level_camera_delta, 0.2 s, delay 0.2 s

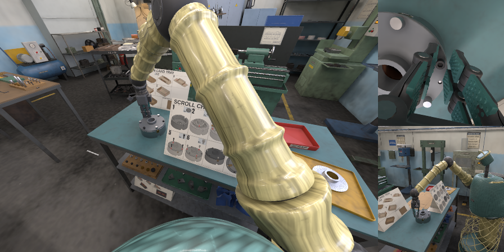R -274 469 681, 0 100 0, -10 0 100, 19. Base. Head -20 40. Camera 556, 0 64 77, 100 0 0

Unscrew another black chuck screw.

R500501499500445500488 B500500500
